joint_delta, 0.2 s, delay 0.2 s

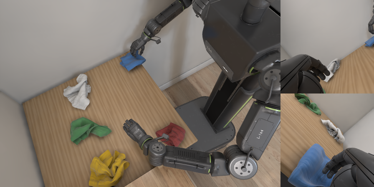R joints -50 52 22 119 43 -28 9, 351 -409 865, 18 -1 -98, 98 12 18, 26, tips 13 20 105, 18 58 105, 4 58 105, -11 59 103, -23 60 92. L joints 40 35 -50 83 110 -43 -62, 549 53 947, 11 -52 -84, -32 79 -53, 50, tips 12 -8 105, 17 -71 106, 3 -71 105, -11 -71 102, -23 -73 92. Torso joints 793. Base. Camera 567 368 1802, -11 -48 -87, -92 38 -9

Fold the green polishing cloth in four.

R507515537555486386539505t500498499i500502499m500503500r500503500l500503500 L500500500501500500501501t500500500i500500500m500500500r500500500l500500500 B500500500
